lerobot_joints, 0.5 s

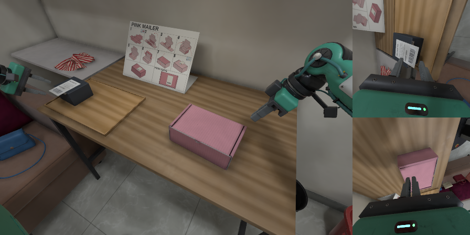R joints 96 40 -90 80 -63 82 -48, 669 -185 170, -9 43 -90, -99 3 11, 5. L joints 97 115 -97 118 85 -48 -88, 433 622 125, 67 -1 -74, -74 1 -67, 44. Torso joints 519. Base. Camera 228 -169 523, 61 38 -70, 53 -85 0
{"right_j1.pos": 95.5, "right_j2.pos": 40.5, "right_j3.pos": -89.9, "right_j4.pos": 79.6, "right_j5.pos": -63.5, "right_j6.pos": 82.2, "right_j7.pos": -48.4, "right_grip.pos": 4, "left_j1.pos": 96.6, "left_j2.pos": 115.2, "left_j3.pos": -97.0, "left_j4.pos": 117.7, "left_j5.pos": 85.4, "left_j6.pos": -48.1, "left_j7.pos": -87.5, "left_grip.pos": 40, "t1.pos": 519.2, "forward.pos": 0.0, "left.pos": 0.0, "turn_left.pos": 0.0}

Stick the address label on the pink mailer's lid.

{"right_j1.pos": 95.6, "right_j2.pos": 40.4, "right_j3.pos": -89.9, "right_j4.pos": 79.6, "right_j5.pos": -63.4, "right_j6.pos": 82.3, "right_j7.pos": -48.3, "right_grip.pos": 2, "left_j1.pos": 96.6, "left_j2.pos": 115.2, "left_j3.pos": -96.9, "left_j4.pos": 117.9, "left_j5.pos": 85.0, "left_j6.pos": -48.1, "left_j7.pos": -87.1, "left_grip.pos": 40, "t1.pos": 519.2, "forward.pos": -0.2, "left.pos": 0.1, "turn_left.pos": 0.0}
